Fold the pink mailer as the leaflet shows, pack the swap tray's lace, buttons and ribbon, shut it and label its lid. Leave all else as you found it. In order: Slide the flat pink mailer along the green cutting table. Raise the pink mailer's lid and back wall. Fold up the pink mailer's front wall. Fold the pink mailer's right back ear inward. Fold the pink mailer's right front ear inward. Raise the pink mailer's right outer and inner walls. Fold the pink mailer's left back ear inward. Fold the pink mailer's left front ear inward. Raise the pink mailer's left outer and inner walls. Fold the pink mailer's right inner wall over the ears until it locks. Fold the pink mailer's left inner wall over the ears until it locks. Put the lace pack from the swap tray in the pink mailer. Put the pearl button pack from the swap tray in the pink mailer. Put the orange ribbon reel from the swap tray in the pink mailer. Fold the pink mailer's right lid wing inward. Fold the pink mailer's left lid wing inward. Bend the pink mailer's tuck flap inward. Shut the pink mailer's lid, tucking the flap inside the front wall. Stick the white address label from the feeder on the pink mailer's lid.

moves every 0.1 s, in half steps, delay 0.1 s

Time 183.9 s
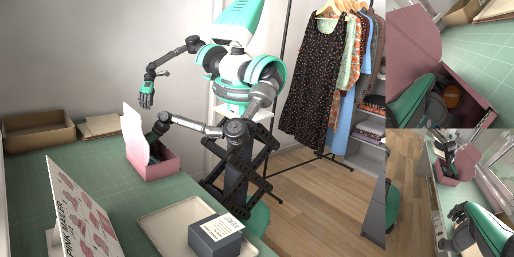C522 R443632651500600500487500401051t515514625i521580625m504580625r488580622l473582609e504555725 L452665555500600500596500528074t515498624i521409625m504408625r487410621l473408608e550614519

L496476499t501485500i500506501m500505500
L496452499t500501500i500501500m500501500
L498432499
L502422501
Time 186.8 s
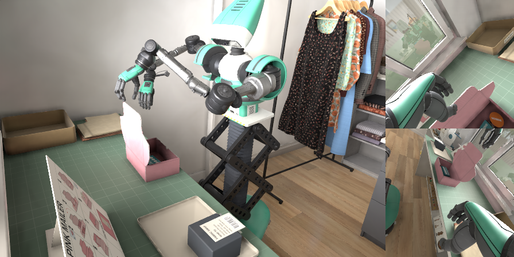C522 R442632651500600500488500401051t515514625i521580625m504580625r488580622l473582609e504555725 L439588539501600500594499533027t514474624i521431625m504432625r487431621l472429609e531578516

hold
hold
hold
hold
R497500497 L500500500
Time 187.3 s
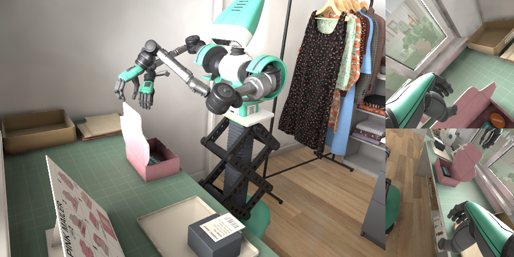C522 R443632651500600500487500401051t515514625i521580625m504580625r488580622l473582609e504555725 L439588539500600500594500533027t514474624i521431625m504432625r487431621l472429609e531579516

R489498491498502499500
R477496481497504497500
R463492466494506498500
R451490453491510495500
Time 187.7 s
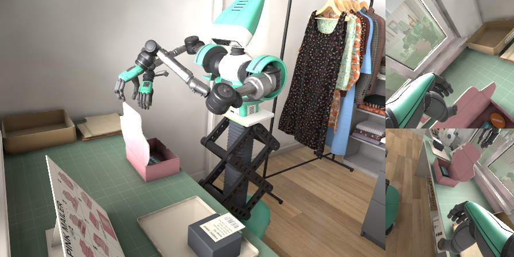C522 R440632649501600498486499401051t515514625i521580625m504580625r488580622l473582609e499558723 L439588539500600500594500533027t514474624i521431625m504432625r487431621l472429609e531579516

R441488440488512492500
R435484429485516490500
R431480415481518489500
R430476404478522486500
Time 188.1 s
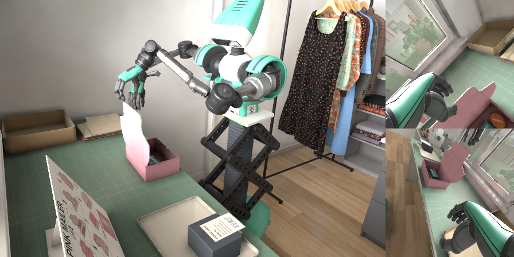C522 R428629636507599489476491403051t515514625i521580625m504580625r488580622l473582609e487566718 L439588539500600500594500533027t514474624i521431625m504432625r487431621l472429609e531579516

R430474394474524481500
R433472388470526474500e434568436
R438472384466526469500e440576428
R444478387464528465500e451580425
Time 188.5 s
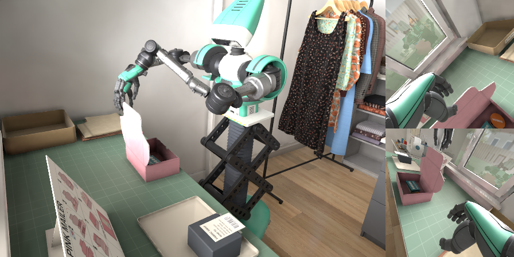C522 R415623614519593469459479411051t515514625i521580625m504580625r488580622l473582609e473580705 L439588539500600500594500533027t514474624i521431625m504432625r487431621l472429609e531578516

R450478389464528459500e458578420
R457486396464528453500e468576417
R464492404466528450500e478572418
R470500414467526449500e489566420
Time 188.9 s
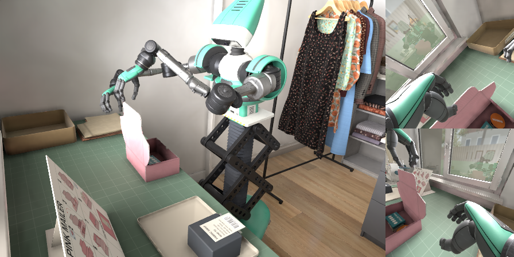C522 R406619592537573443437475427051t515514625i521580625m504580625r488580622l473582609e466595689 L439588539500600500594500533027t514474624i521431625m504432625r487431621l472429609e531579516

R477506425470522449500e497562424
R483512436473520451500e503554432
R490518444478516455500e506546440
R494518455481514460500e509536450
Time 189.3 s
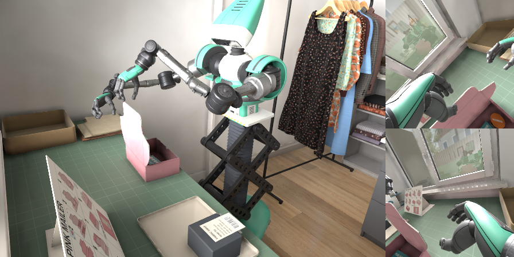C522 R401619577549545425420487441051t515514625i521580625m504580625r488580622l473582609e466605674 L439588539500600500594500533027t514474624i521431625m504432625r487431621l472429609e531579516

R499520465486510467500e508530460
R499514476490508478500e508520472
R499508486495504488500e504512483
R500502494497502495500
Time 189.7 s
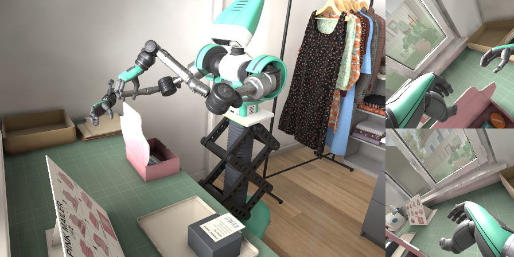C522 R401622570552527419416499446051t515514625i521580625m504580625r488580622l473582609e467610668 L439588539500600500594500533027t514474624i521431625m504432625r487431621l472429609e531578516

hold
hold
hold
hold
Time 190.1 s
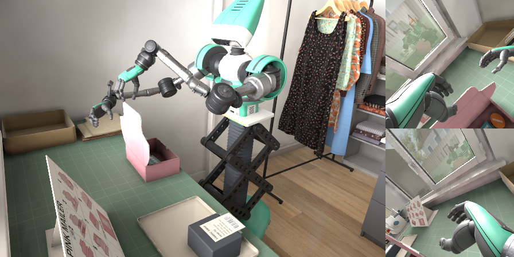C522 R401622570552526418415500447051t515514625i521580625m504580625r488580622l473582609e467610667 L439588539500600500594500533027t514474624i521431625m504432625r487431621l472429609e531579516

R501498498t500498500i500503500m500503500r500503500l500503500 L495522496
R501498496 L491546495
R503500490t500498500i500502500m500502500 L494564495
R506500487 L498560499
R506498490 L503538500
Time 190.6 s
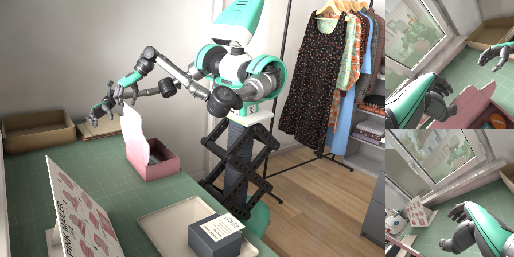C522 R401622568552526418415500447056t515512625i521582625m504582625r488582622l473585609e467610667 L438597538500600500594500533027t514474624i521431625m504432625r487431621l472429609e533584516

R504498495 L502514501
hold
hold
hold
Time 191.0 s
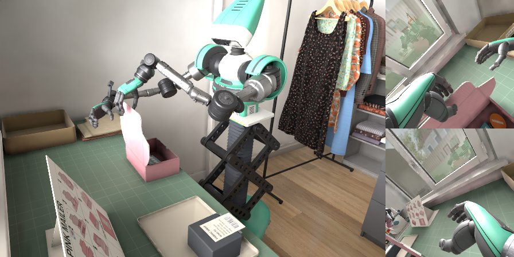C522 R402622567552526418416500447056t515512625i521582625m504582625r488582622l473585609e468611666 L438600539500600500594500533027t514474624i521431625m504432625r487431621l472429609e533585516

Lt501496500i500503500m500504500r500505500l500505500
hold
Lt500496500i500504500m500504500r500505500l500505500
Lt500497500i500504500m500504500r500505500l500505500
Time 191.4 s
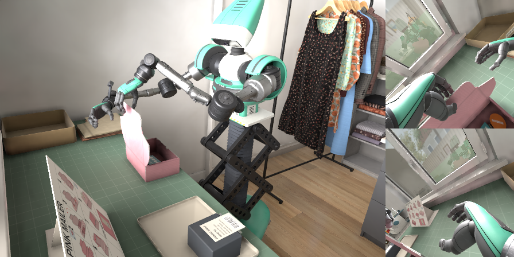C522 R402622567552526418415500447056t515512625i521582625m504582625r488582622l473585609e468611666 L438600539500600500594500533020t515470624i521435625m504436625r487436621l472434609e533585516

Lt500497500i500504500m500504500r500505500l500505500
Lt500497500i500504500m500504500r500505500l500505500
Lt500497500i500504500m500504500r500505500l500505500
Lt500497500i500504500m500504500r500505500l501505500
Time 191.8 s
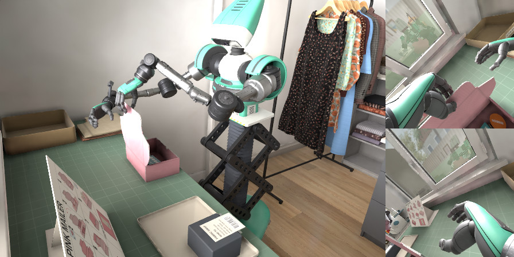C522 R402622567552526418415500447056t515512625i521582625m504582625r488582622l473585609e468611666 L438600539500600500594500533011t515467624i521440625m504441625r487442621l472441609e533585516

Lt500497500i500504500m500504500r500505500l501506500
Lt500496500i500504500m500504500r500505500
Lt500496500i500504500m500504500l500503500
Lt500496500i500504500m500504500
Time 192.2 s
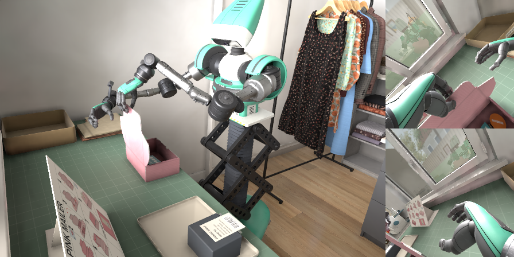C522 R402622567552526418415500447056t515512625i521582625m504582625r488582622l473585609e468611666 L438600539500600500594500533004t515463624i521444625m504445625r487448622l473446609e533585516

Lt500501500i500505500m500504500
Lt500493498i500504499m500501500r500502500l500502500
Lt502477490i499510495m500503497
Lt505464481i499516491m500507495
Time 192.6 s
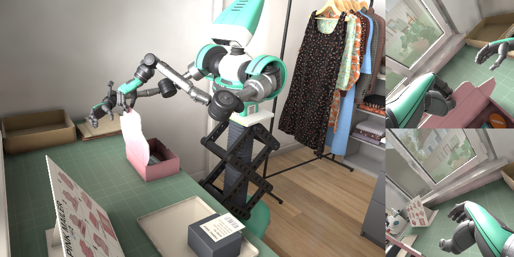C522 R402622567552526418415500447056t515512625i521582625m504582625r488582622l473585609e468611666 L438600539500600500594500533000t515462624i521446626m504449625r487450622l472448609e533585516

Lt505464480i498520490m501509495
Li495522489r502506497
Lt501466481m501510495
hold
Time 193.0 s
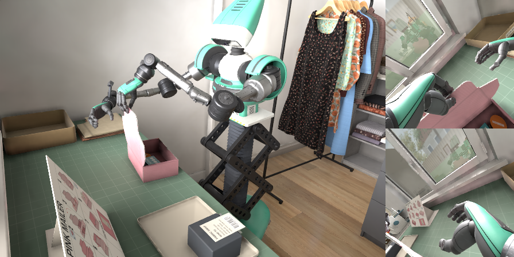C522 R402622567552526418415500447056t515512625i521582625m504582625r488582622l473585609e468611666 L438600539500600500594500533000t518458623i523446625m505448625r487450622l473449609e533585516

hold
hold
hold
L503498500
hold
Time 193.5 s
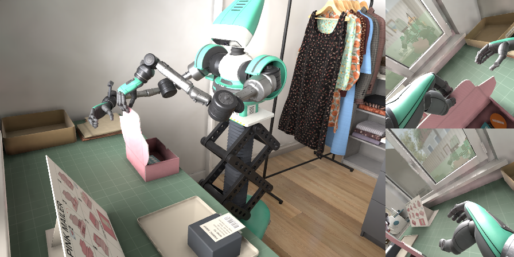C522 R402622567552526418415500447056t515512625i521582625m504582625r488582622l473585609e468611666 L438600539500600500594500533000t517458623i522446625m505449624r488452621l473449609e533585516

hold
hold
R512498489 L502502501
R525498477 L502508501
R535500464 L502514501
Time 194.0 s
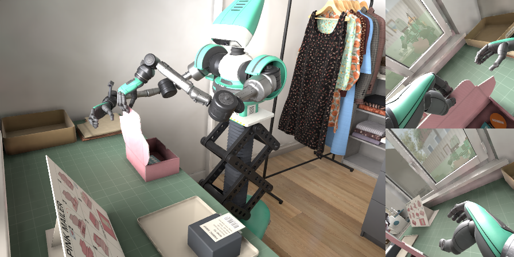C522 R404622565552526418415500447056t515512625i521582625m504582625r488582622l473585609e468611667 L438601539500600500594500533000t517458623i522446625m505449624r488452621l473449609e534586515

R534500463 L500520500
R522500474 L500520500
hold
hold
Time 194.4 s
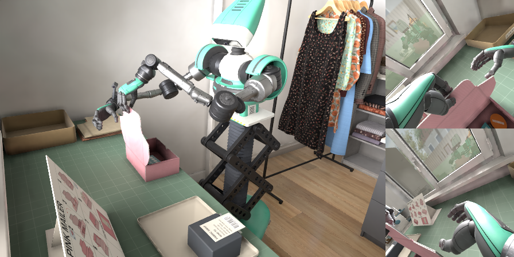C522 R409622560552526418415500447056t515512625i521582625m504582625r488582622l473585609e469613666 L438601539499600500594501533000t517458623i522446625m505449624r488452621l473449609e534586515

hold
Lt501467481i497523488r500504498
L500520500
hold
R495502496
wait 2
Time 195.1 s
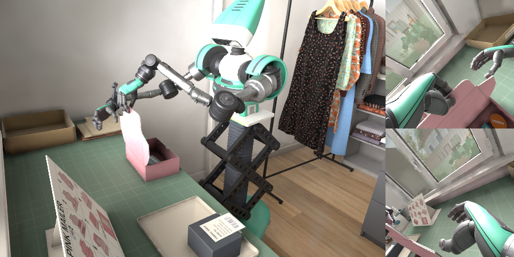C522 R408622560552526418416500447056t515512625i521582625m504582625r488582622l473585609e469613666 L438601539499600500594501533000t517458623i521446625m505449624r487452621l473449609e534586515

Lt501468482r501505498
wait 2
R511500509
R523500517
R533500520
R535500517
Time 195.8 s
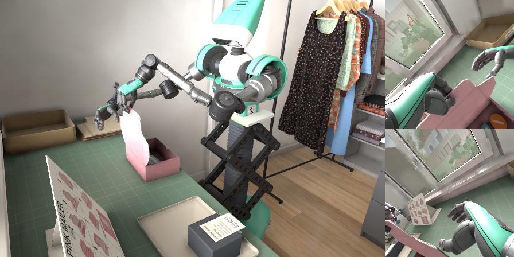C522 R411622562551526418415500447056t515512625i521582625m504582625r488582622l473585609e471614671 L438601539499600500594501533000t517458623i521446625m505449624r487452621l473449609e534586515

R538502511e513500543
R543502505t500498500
R549504495
R557506483t499496500
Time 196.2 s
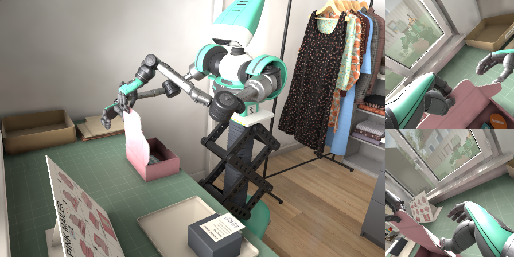C522 R419622565551526418415500447053t515515624i521582625m504582625r488582622l473585609e473614679 L438601539499600500594501533000t517458623i521446625m505449624r487452621l473449609e534586515

R558512460t499495500 Lt500468482m500509495
R551516441t499494500
R532514425
R511510420t500496500
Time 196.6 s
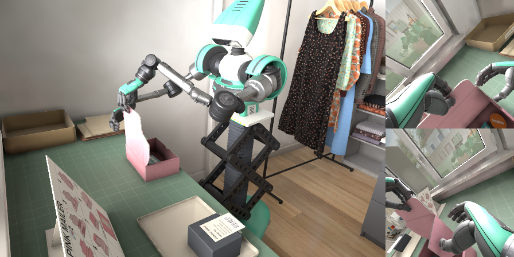C522 R430624557552526418416500446057t515510624i521582625m504582625r488582622l473585609e474616676 L438601539499600500594501533000t516458623i521446625m506448624r487452621l473449609e534586515

R488506424t500499500
R475504437
R477502462t500502500
Rt501504500
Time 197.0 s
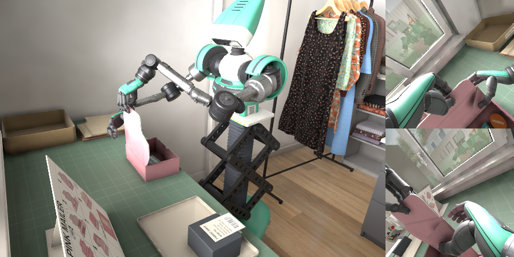C522 R428625543552525419416500446061t514506624i521582625m504582625r488582622l473585609e472616664 L438601539499600500594501533000t516458623i521446625m506448624r487452621l473449609e534586515

Rt501505500
Rt501507500
R497502497t501507500 Lt499469483
R504502511t501508500
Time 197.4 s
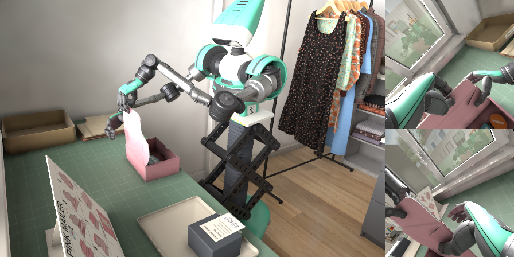C522 R428625543552526419416500446061t515507624i521582625m504582625r488582622l473585609e472616664 L438601539499600500594501533000t516458623i521446625m506448624r487452621l473449609e534586515

R516500537t501509500e505494549
R518498560
R507496572t500505500 L500516500
R492496572 L500510497
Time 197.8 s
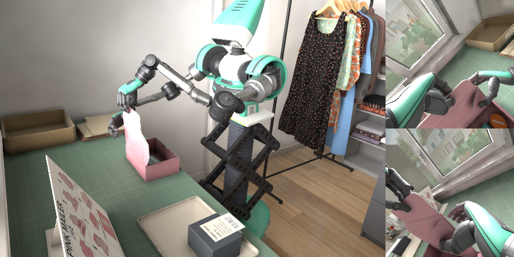C522 R430625550551526418415500447054t516514624i521582625m504582625r488582622l473585609e473615675 L438601539499600500594501533000t516458623i521446625m506448624r487452621l473449609e534586515

R477494570t500501500 L500506497
R467494567t499497500 L500502497
R463496565t499496500
R470498551
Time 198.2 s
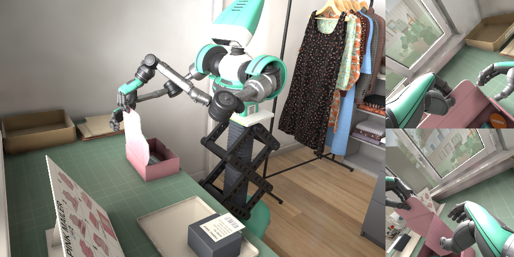C522 R427624563551526418415500447053t515515624i521582625m504582625r488582622l473585609e475614681 L438601539500600500594500533000t516458623i521446625m506448624r487452621l473449609e533586515

R482500527t500498500
hold
hold
R501500498
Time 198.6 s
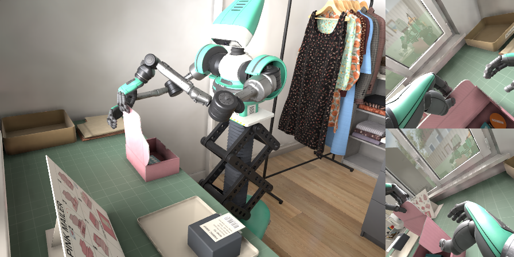C522 R423623569552526418415500447056t515512624i521582625m504582625r488582622l473585609e476614683 L438601539500600500594500533000t516458623i521446625m506448624r487452621l473449609e533586515

Lr502506497
hold
R503500500
hold
R503500500
hold
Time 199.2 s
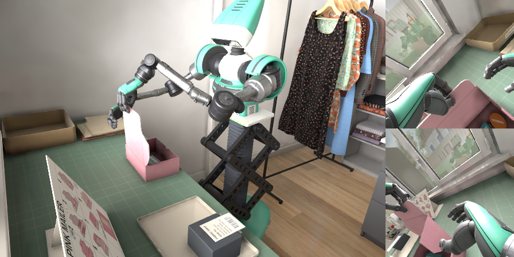C522 R423623569552526418415500447056t515512624i521582625m504582625r488582622l473585609e476614684 L438601539500600500594500533000t516458623i521446625m506448624r488452621l473449609e533586516

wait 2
Lt498484493i499512495m499505498r501503498
Lt500499500i500501500m500501500r500501500
Lt500501500i500499500m500499500r500499500l500499500
Lt500501500i500498500m501498500r500498500l500498500
Lt499501499i500498499m501498499r500497500l500497500
Lt499502500i500497500m501497500r500497500l500496500
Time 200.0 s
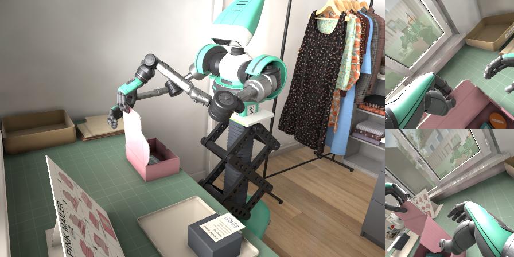C522 R423624569552526418415500447056t515512624i521582625m504582625r488582622l473585609e476614684 L438601539500600500594500533001t517461624i521443625m506446625r488450621l473448609e533586515

Lt499507500i500494500m500493500r500490500l499491500
Lt499507501m498493501r500489500l500491500
Li500497500l500493500
Ll500496500
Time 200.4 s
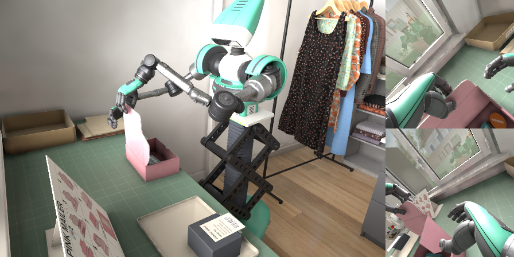C522 R423624569552526418415500447056t515512624i521582625m504582625r488582622l473585609e476614684 L438601538500600500594500533014t515468624i521438625m505439625r488440621l472438609e533586515

Lm499499500l500498500
Lr500499500
hold
hold
Rt500506500i500494500m500495500r500494500l500495500 L502454504t500506500i500494500m500494500r500494500l500494500
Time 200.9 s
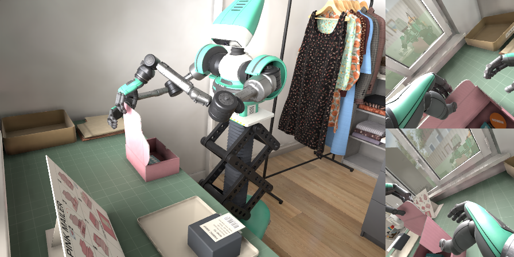C522 R423624569552526418415500447056t515512624i521582625m504582625r488582622l473585609e476614684 L438601539500600500594500533016t515469624i521438625m504438625r488437621l472435609e533586515

R500498500502500501500t500511500i500489500m500489500r500489500l500490500 L506416502500504500500t500511500i500489500m500488500r500489500l500489500
R498484506509500505500t500512500i500488500m500488500r500488500l500489500 L521420481501512508500t500516500i500485500m500484500r500485500l500486500
R495470512518500510500t500502500i500499500m501500500r500495500l500495500 L540462453500522516500t500514500i500486500m500486500r500487500l501488500
R492458512522500514500t501508498i500496499m500499499r500497500l500496500e471440528 L552492426499528520500r500491500e584532432
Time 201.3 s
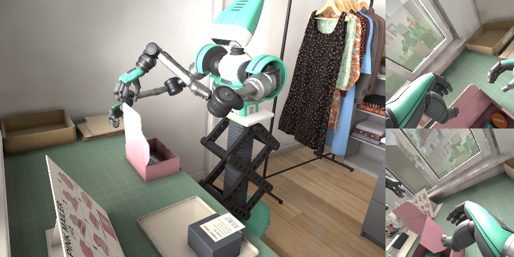C522 R422621571551532420415500447035t515522624i521571625m504572625r488571622l473574610e474610686 L442588535495600500596505526048t515484624i521422625m504421625r488422621l473420610e536583512

R494456510525500516500t500502500i500497500m500496500 L557502417499532523500l500495500
R491454513527500518500t500502500m500496500 L558508416499532523500
R491454516527500518500t500497501i500501501m500500501r500499500 L557508417499532523500
R491454516527500518500t500507499i500496499m500499500 L556508419499532523500
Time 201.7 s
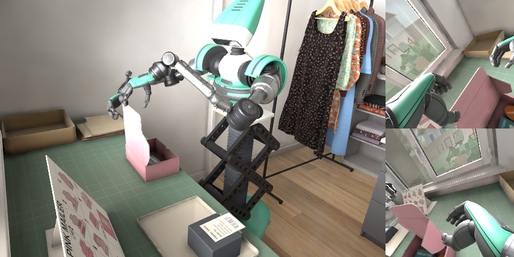C522 R421613573546551427415500447030t515524624i521569626m504570625r488569622l472571610e469599690 L452589519479598502598520504055t515488624i521418625m504418625r488417621l473415610e556590500

R492454512527500518500t500501500i500499500 L554508418499532523500
R492454512527500518500t500504499i500497499 L556508416499532523500
R495456509524498518500t500497501i500501500m500499500 L553510419502528520500
R500462497519492521500t500498501 L536518436512512510500
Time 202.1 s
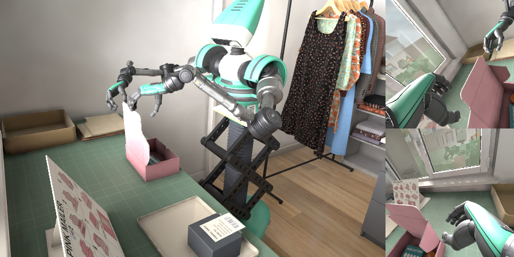C522 R419605576538569438415499447025t515527624i521567625m504569625r488569622l472571610e466591690 L463591503465594507592535484055t515488624i521418625m504418625r488417621l472415610e574595496

R507468485512486526500 L516528456526494501500
R509472477509482529500 L504534467533482492500
R512474473508480531500 L502534467535478490500
R515470473508480531500 L504532467533478492500
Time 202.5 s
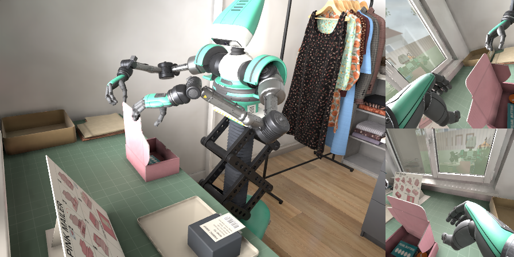C522 R421599573530580448423488438028t515525625i521568625m504568625r488569622l472571610e463590685 L465596495466591523594535498055t515488624i521418625m504418625r488417621l472415610e578598496

R516472475508480531500 L504532467535480493500
R515470476508480531500 L507532467535480493500
R514472475507480529500 L506532468533480492500
R514472475507480529500 L506534468533480492500
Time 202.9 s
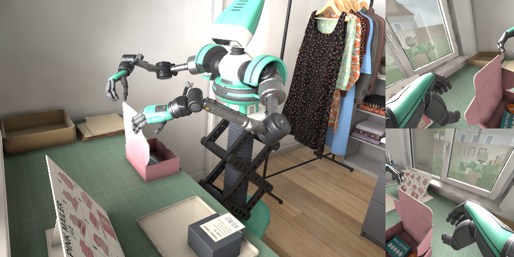C522 R423594568519588456436477427028t515525625i521568625m504568625r488569622l472571610e460588680 L466603489466586539594528519055t515488624i521418625m504418625r488417621l472415610e579600497

R514474475508480531500 L505532470532480493500
R514472475508480531500 L506534468532480493500
R515472476507482529500 L506534468533480492500
R515474476507482529500 L506536468533478492500e507504501
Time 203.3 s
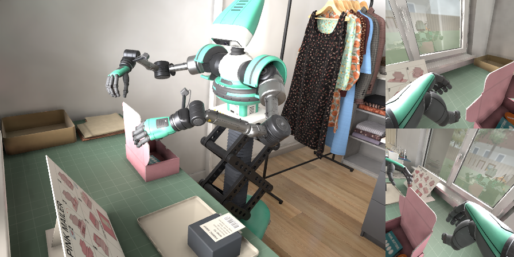C522 R425589563506593463452470418028t515525625i521568625m504568625r488569622l472571610e458586675 L467609483464577553591516538055t515488624i521418625m504418625r488417621l472415610e580603498

R515474476508482531500 L505534470533480492500
R516476472508484528500e489480472 L506532471532480493500
R520478464510490522500 L502530476532484496500
R527486450513506509500 L496530483530490505500
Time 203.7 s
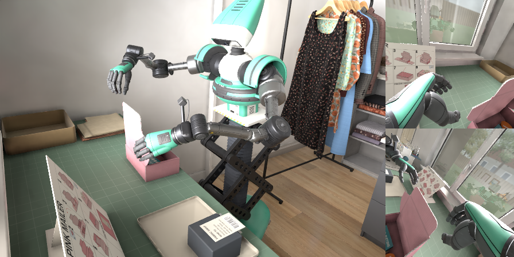C522 R428585558492594468467467412028t515525625i521568625m504568625r488569622l472571610e456583669 L468615478460565565586502552055t515488624i521418625m504418625r488417621l472415610e580604499

R537496432518520497500 L487526491527496512500
R542502420521530491500 L483526496525498516500
R544502417520532488500 L482524500525500516500
R543500418520534488500 L483524501525500516500
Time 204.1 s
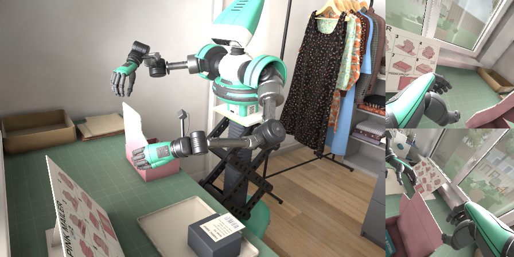C522 R436585543492598483451481415028t515525625i521568625m504568625r488569622l472571610e455578650 L465620477453548574585500553055t515488624i521418625m504418625r488417621l472415610e576609503

R543502421520534488500 L482522500524500515500
R542502420520532488500e530454384 L482524500524500515500
R538502425519530490500 L482522500524500515500
R526498451512520495500 L489516501515500510500
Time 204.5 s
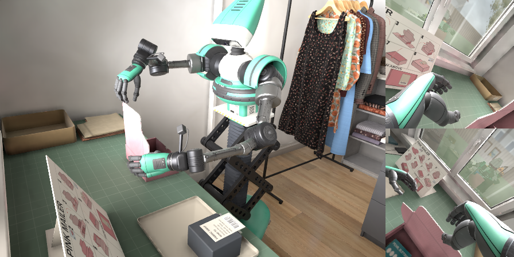C522 R443585530499600496434496425028t515525625i521568625m504568625r488569622l472571610e458572632 L461623478450531580585500553055t515488624i521418625m504418625r488417621l472415610e571611506

R513500482
hold
hold
hold
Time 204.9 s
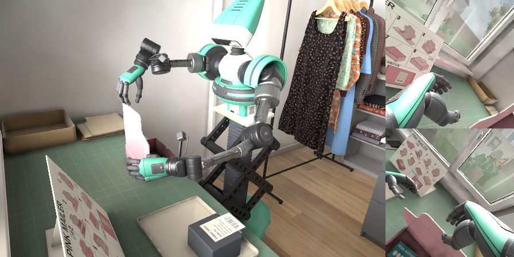C522 R446585526500600500429500429028t515525625i521568625m504568625r488569622l472571610e462568623 L460624478449526582585500553055t515488624i521418625m504418625r488417621l472415610e567612507

hold
hold
L501500498
hold
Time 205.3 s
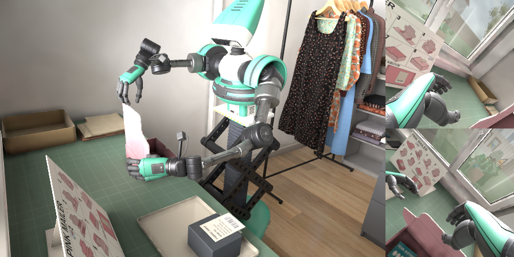C522 R446585526500600500430500429028t515525625i521568625m504568625r488569622l472571610e462568623 L460625478449526582585500553055t515488624i521418625m504418625r488417621l472415610e567612507

hold
hold
R497524497 L499500502
R495548496 L498500506
R498564499 L495500512
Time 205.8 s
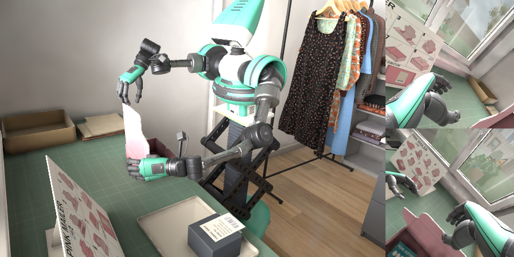C522 R445588525500600500430500429028t515525625i521568625m504568625r488569622l472571610e462571623 L460625478449526582585500553055t515488624i521418625m504418625r488417621l472415610e567612507

R503556503 L496498515
R505538504 L497498510
hold
hold
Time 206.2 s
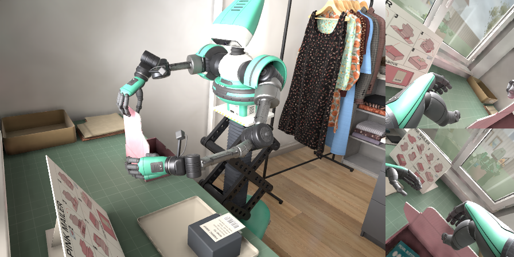C522 R446598526500600500430500429028t515525625i521568625m504568625r488569622l472571610e461575625 L459625480449526582585500553055t515488624i521418625m504418625r488417621l472415610e568613508

L502500501
hold
hold
hold
